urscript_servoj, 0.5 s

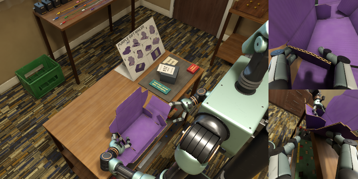R joints -24 14 93 96 -64 -56, 335 -112 862, 35 90 -27, 78 -12 61, 71, tips 0 -45 146, 12 43 147, -12 44 147. L joints 1 18 72 85 -71 -24, 466 180 839, 29 -84 -46, -95 -20 -24, 41, tips 0 22 142, 12 -39 146, -12 -35 147. Torso joints 814. Base. Camera 21 609 2010, 42 -49 -77, -76 -65 0
servoj([-0.4188, 0.2519, 1.6201, 1.6793, -1.1230, -0.9769]) # right
rq_move(112) # right
set_thumb([0.000, -0.045, 0.146]) # right
set_index([0.012, 0.043, 0.147]) # right
set_middle([-0.012, 0.044, 0.147]) # right
servoj([0.0201, 0.3194, 1.2547, 1.4899, -1.2449, -0.4251]) # left
rq_move(172) # left
set_thumb([0.000, 0.022, 0.142]) # left
set_index([0.012, -0.039, 0.146]) # left
set_middle([-0.012, -0.035, 0.147]) # left
set_torso([0.814])
set_base([0.000, 0.000, 0.0000])

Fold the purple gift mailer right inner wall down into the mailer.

servoj([-0.4364, 0.0642, 1.7116, 1.5300, -1.1233, -0.8015]) # right
rq_move(109) # right
set_index([0.012, 0.045, 0.147]) # right
servoj([0.0180, 0.3135, 1.2324, 1.4741, -1.2324, -0.4474]) # left
rq_move(203) # left
set_thumb([0.000, 0.021, 0.143]) # left
set_index([0.012, -0.031, 0.146]) # left
set_middle([-0.012, -0.021, 0.145]) # left
set_torso([0.813])
set_base([0.000, 0.000, 0.0001])
